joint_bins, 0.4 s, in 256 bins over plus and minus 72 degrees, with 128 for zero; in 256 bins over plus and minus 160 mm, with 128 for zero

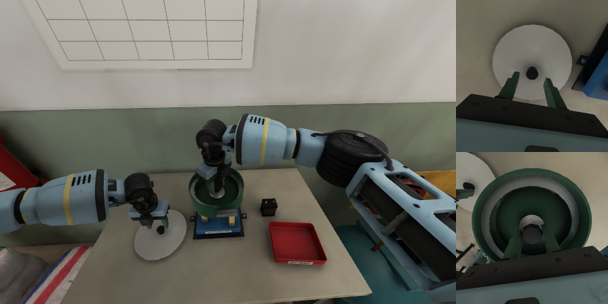R joints 101 7 -92 79 -90 89 -155, 474 20 206, 1 -1 -100, 73 -68 1, 38. L joints 90 48 -104 106 -104 72 -119, 421 246 64, 0 1 -100, 0 -100 -1, 51. Torso joints 504. Base. Camera 118 -4 624, 80 -4 -60, -4 -100 0

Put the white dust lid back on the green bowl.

128 128 128 127 128 128 211 66 128 128 128 128 128 128 128 117 128 128 128 128
